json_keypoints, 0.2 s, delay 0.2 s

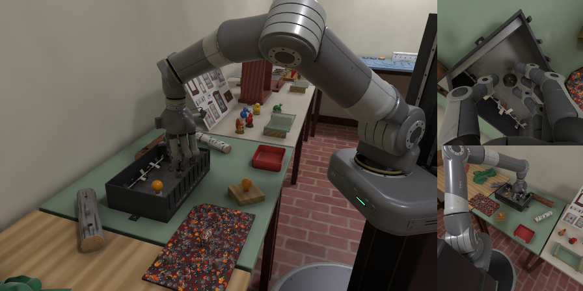R 563 -255 63, 0 0 -100, -36 93 0, 45, tips 0 -35 176, 30 17 178, 0 33 178, -30 17 178. Base. Camera 618 625 528, -18 -89 -43, -98 19 2
{"arm": {"points": [563.3, -254.5, 182.6, 574.8, -285.1, 62.6, 551.5, -224.4, 62.5], "thumb": [0.0, -35.5, 175.6], "index": [30.3, 16.8, 178.1], "middle": [0.0, 32.9, 178.0], "ring": [-30.3, 16.7, 177.9]}, "base": [0.0, 0.0, 0.000]}

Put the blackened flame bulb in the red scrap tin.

{"arm": {"points": [563.1, -254.6, 182.4, 571.0, -275.4, 62.5, 554.9, -234.2, 62.4], "thumb": [0.0, -25.0, 175.6], "index": [30.3, 16.7, 178.2], "middle": [0.0, 22.9, 178.0], "ring": [-30.3, 16.9, 178.0]}}
